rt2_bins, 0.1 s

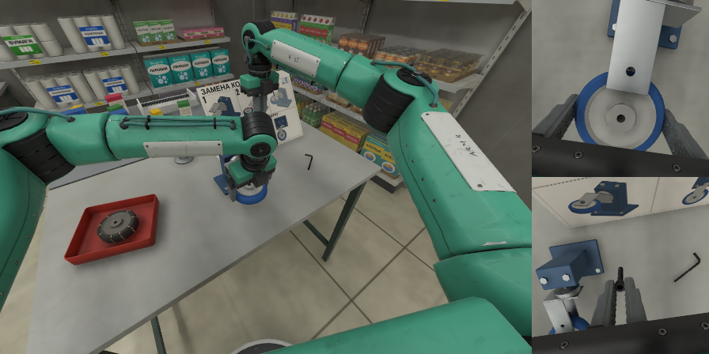R 753 -123 1074, -1 1 -100, 40 -91 -1, 11. L 531 -50 960, 23 10 -97, 39 -92 0, 99. Base. Camera 138 -17 1376, 71 -15 -69, -20 -98 0

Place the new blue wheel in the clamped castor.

0 128 128 128 128 128 128 255 130 129 127 128 128 128 50 128 128 128
